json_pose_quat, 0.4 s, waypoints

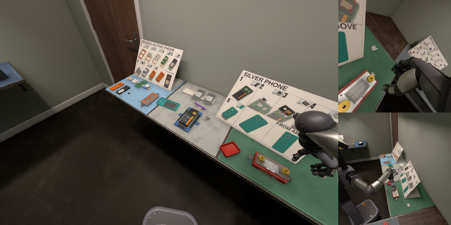R 361 -440 149, 0 0 -100, -41 -91 0, 40, tips 12 13 104, 18 65 105, 4 66 105, -11 66 102. Base. Camera 129 10 587, 67 11 -73, 15 -99 0
{"arm": {"position": [0.361, -0.440, 0.149], "rotation": [0.002, 0.978, -0.211, 0.002], "gripper": 0.040, "thumb": [0.012, 0.013, 0.104], "index": [0.018, 0.065, 0.105], "middle": [0.004, 0.066, 0.105], "ring": [-0.011, 0.066, 0.102]}, "base": [0.000, 0.000, 0.000]}

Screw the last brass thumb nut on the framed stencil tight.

{"arm": {"position": [0.360, -0.439, 0.151], "rotation": [0.002, 0.977, -0.211, 0.000], "middle": [0.004, 0.067, 0.105]}}
